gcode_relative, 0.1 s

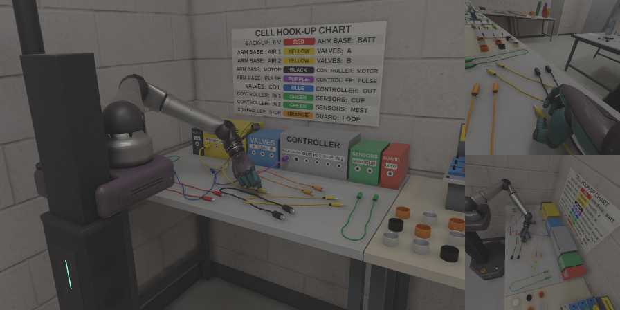R 465 -180 23, 28 -39 -88, -82 -58 0, 13, tips 18 28 106, 17 67 108, 6 43 74, -10 40 66, -21 39 60. Base. Camera -580 -785 509, 79 54 -29, 56 -83 -4

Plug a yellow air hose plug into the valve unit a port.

G91 G1 X-0.2 Y-1.3 Z-1.0 A0.0 B0.0 C-5.0 S12.5
